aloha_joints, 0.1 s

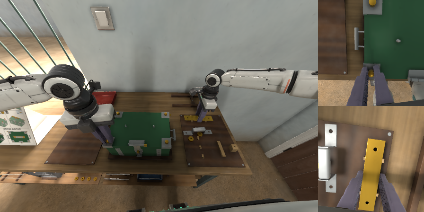R joints 94 45 -112 86 94 -71 -43, 513 -279 824, 0 0 -100, 99 -12 0, 36. L joints 90 48 -87 123 92 -93 78, 366 174 927, -1 0 -100, 5 -100 0, 13. Torso joints 346. Base. Head -6 46. Camera 150 -8 1316, 69 -7 -72, -10 -99 0
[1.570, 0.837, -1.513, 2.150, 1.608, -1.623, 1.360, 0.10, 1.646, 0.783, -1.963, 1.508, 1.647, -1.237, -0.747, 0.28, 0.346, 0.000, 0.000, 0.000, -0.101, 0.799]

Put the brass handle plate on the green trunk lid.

[1.569, 0.837, -1.513, 2.150, 1.607, -1.622, 1.360, 0.22, 1.647, 0.788, -1.964, 1.519, 1.638, -1.231, -0.748, 0.00, 0.346, 0.000, 0.000, 0.000, -0.101, 0.799]
